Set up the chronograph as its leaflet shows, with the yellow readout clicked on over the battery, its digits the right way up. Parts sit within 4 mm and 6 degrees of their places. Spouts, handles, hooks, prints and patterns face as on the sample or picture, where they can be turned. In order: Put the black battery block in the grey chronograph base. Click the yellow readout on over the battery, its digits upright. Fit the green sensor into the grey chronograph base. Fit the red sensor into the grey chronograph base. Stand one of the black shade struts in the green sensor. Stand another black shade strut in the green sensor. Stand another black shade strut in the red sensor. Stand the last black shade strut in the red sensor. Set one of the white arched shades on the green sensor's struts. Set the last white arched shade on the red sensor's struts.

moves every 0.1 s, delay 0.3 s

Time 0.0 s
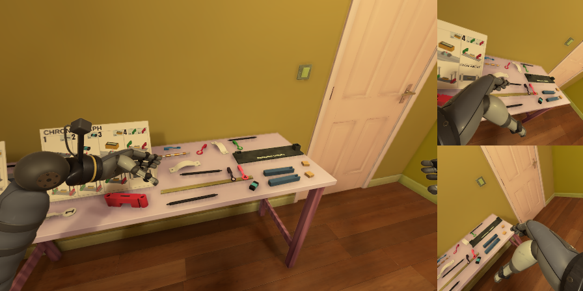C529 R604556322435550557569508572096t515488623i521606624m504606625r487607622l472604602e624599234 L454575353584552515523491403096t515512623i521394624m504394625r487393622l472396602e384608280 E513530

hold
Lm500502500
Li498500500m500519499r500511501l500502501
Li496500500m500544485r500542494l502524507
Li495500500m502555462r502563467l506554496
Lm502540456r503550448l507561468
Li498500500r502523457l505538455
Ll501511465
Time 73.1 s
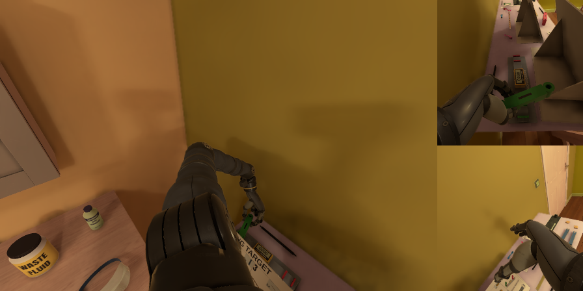C531 R624556175523550583595508469096t515488623i521606624m504606625r487607622l472604602e554599118 L531674376461587469416480550020t513471624i523436626m505435625r490457556l478458551e483580368 E577532

L498516501501511494500
L499517501501507496500
L500513501
L500508500
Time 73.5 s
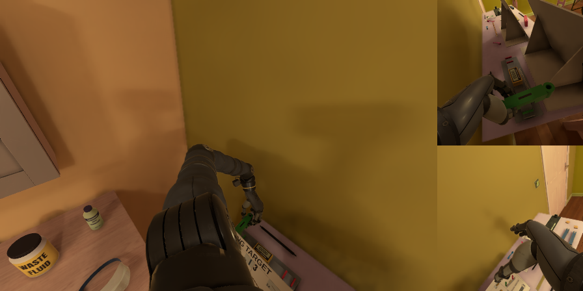C531 R624556175523550583595508469096t515488623i521606624m504606625r487607622l472604602e554599118 L530676378467592479427489567020t513471624i523436626m505435625r490457556l478458551e483582367 E577532

L500504499
hold
hold
hold
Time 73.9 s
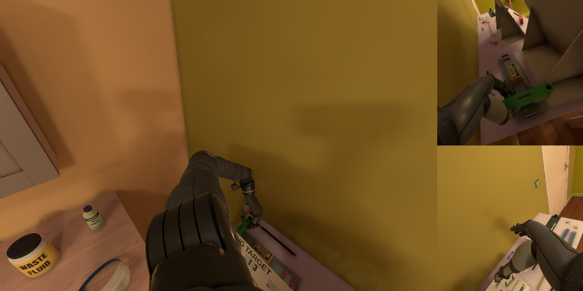C531 R624556175523551583595508469096t515488623i521606624m504606625r487607622l472604602e554599118 L530682378468593481429490570020t513471624i523436626m505435625r490457556l478458551e485587366 E577532

L500505500500500501500
L499511500499500501500
L500513500499500501500
L500511500
L500510500
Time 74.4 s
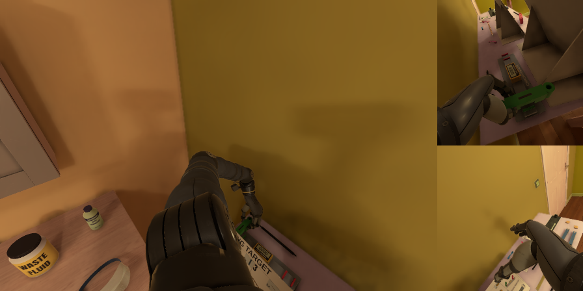C531 R624556175523550583595508469096t515488623i521606624m504606625r487607622l472604602e554599118 L530683379468593481429490570020t513471624i523436626m505435625r490457556l478458551e486588365 E577532

L500510500
L500509500
L500509499t505465485i498519492
L500506500
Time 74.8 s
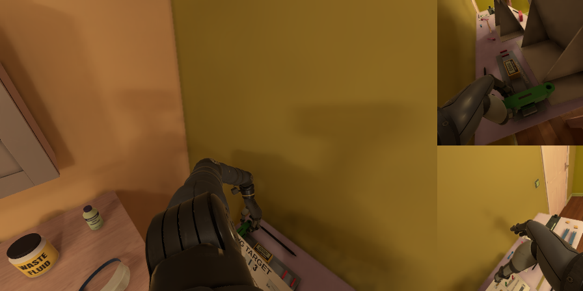C531 R624556175523551583595508469096t515488623i521606624m504606625r487607622l472604602e554599118 L530688378467592480429490570020t513471624i523436626m505435625r490457556l478458551e489594363 E577532

L500503500
hold
L500500500
hold
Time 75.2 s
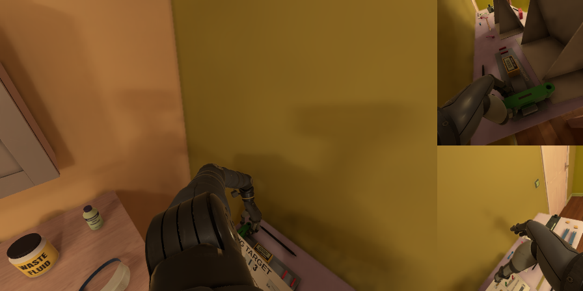C531 R624556175523550583595508469096t515488623i521606624m504606625r487607622l472604602e554599118 L530692378467592480429490570020t513471624i524436625m505435625r490457556l478458551e492597361 E577532

hold
Lt502481495i499510497m501509497
Lt499500500i500501500m500501500
Lt500501500i500498500m500499500
Lt500502500i500497500m499497500
Lt500503500i500496500m499496500
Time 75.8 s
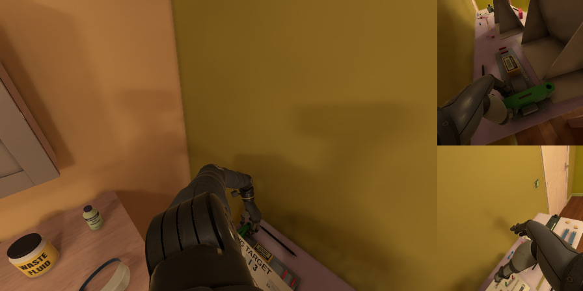C531 R624556175523550583595508469096t515488623i521606624m504606625r487607622l472604602e554599118 L530692379467592480429490570021t514472624i524436625m505435625r490457556l478458551e492597361 E577532

Lt500507500i500493500m500492500r500501502l500501501
Lt501505500m501494500r500500504l501502505
Lm501497500r500501504l500501503
Lm501500500r500503504l501501505
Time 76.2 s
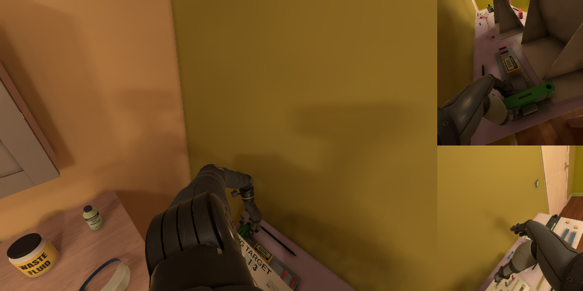C531 R624556175523550583595508469096t515488623i521606624m504606625r487607622l472604602e554599118 L530692379467592480429490570027t514475624i524433626m505432625r490457556l478458551e492597361 E577532

Lr500503504l501501504
hold
Lr500500502l500500502
Lr500500502l500500501
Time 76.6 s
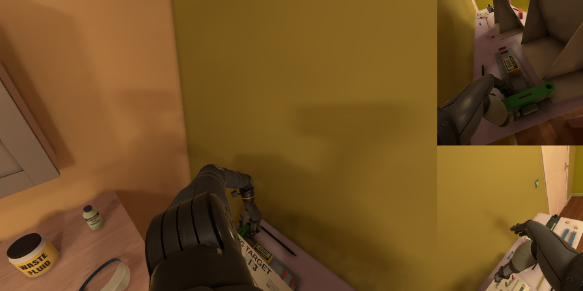C531 R624556175523550583595508469096t515488623i521606624m504606625r487607622l472604602e554599118 L530692379467592480429490570038t514479624i524427626m506427625r490459561l478460555e492597361 E577532

Ll500500501
Lr500500502
Lr500499501
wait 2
E495501
E480504
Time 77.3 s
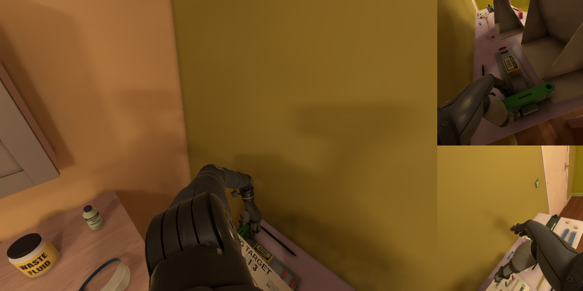C531 R624556175523550583595508469096t515488623i521606624m504606625r487607622l472604602e554599118 L530692378467592480429490570038t514480624i524427626m506427625r490460566l479461559e492597361 E577532

E456508
E428514
E401519
E378524
E358528
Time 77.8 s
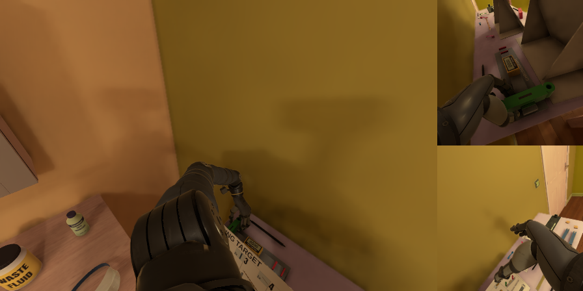C532 R630555189514550585598508479096t515488623i521606624m504606625r487607622l472604602e566598125 L513692381469592477422490562038t514480624i524427626m506427625r490460566l479461559e478597360 E571533

E343531
E333532
E330533
E333532
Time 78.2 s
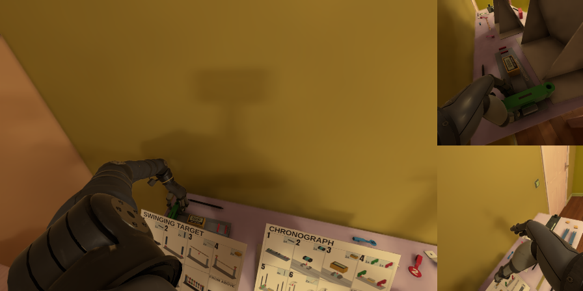C539 R629553277461550577591508541096t515488623i521606624m504606625r487607622l472604602e616596188 L422690363489592463401490504038t514480624i524427626m506427625r490460566l479461559e406595325 E535540

E341531
E355528
E374525
E398520
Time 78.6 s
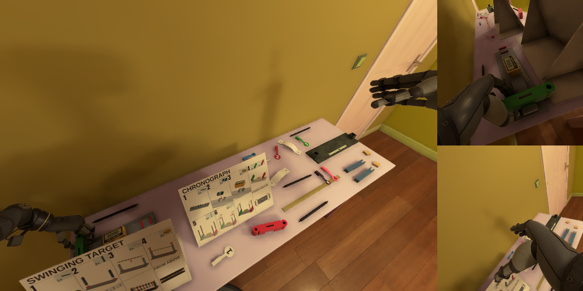C546 R575551350422550537547508588096t515488623i521606624m504606625r487607622l472604602e619594271 L358688292514592464419490442038t514480624i524427626m506427625r490460566l479461559e369593252 E497547

E426515
E455509
hold
hold
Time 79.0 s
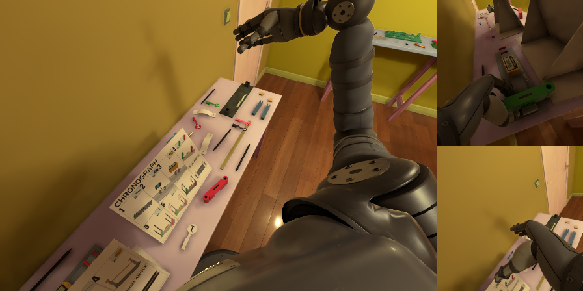C552 R504550375414550491495508600096t515488623i521606624m504606625r487607622l472604602e582593330 L349686213530592476460490409038t514480624i524427626m506427625r490460566l479461559e378591184 E466553

hold
hold
hold
hold
